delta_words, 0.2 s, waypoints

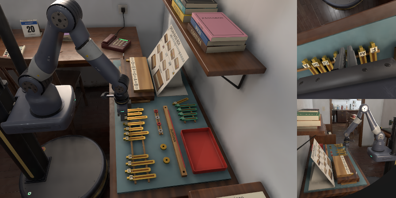R -101 788 699, -1 100 0, -14 0 99, 7. Base. Camera 830, 3 68 73, 100 -4 0

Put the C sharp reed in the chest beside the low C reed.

R left 3 up 35 away 6 tipaway 0 close 7 B500500500
